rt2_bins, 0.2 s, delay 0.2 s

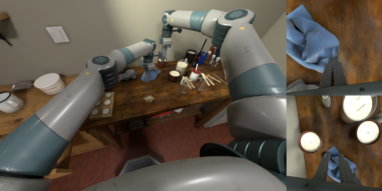R 773 -345 268, 0 0 -100, -98 20 0, 25. L 691 -197 161, 0 1 -100, -99 -15 0, 4. Base. Head -14 50. Camera 131 -22 672, 62 -16 -77, -25 -97 0

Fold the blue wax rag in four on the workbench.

0 128 128 128 128 128 128 206 121 135 134 128 128 128 255 128 128 128 128 128
